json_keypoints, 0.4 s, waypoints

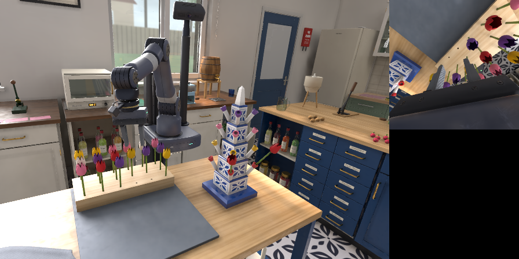R 485 -324 227, 4 9 -100, -49 -87 -10, 45. Base. Camera 1230 -529 553, -81 49 -34, 50 86 5
{"arm": {"points": [479.8, -334.7, 346.1, 500.7, -295.8, 229.9, 469.0, -352.0, 223.5]}, "base": [0.0, 0.0, 0.000]}

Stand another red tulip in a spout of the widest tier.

{"arm": {"points": [426.0, -379.5, 321.1, 445.4, -352.7, 201.2, 407.1, -405.1, 200.9]}, "base": [0.0, -0.1, 0.000]}
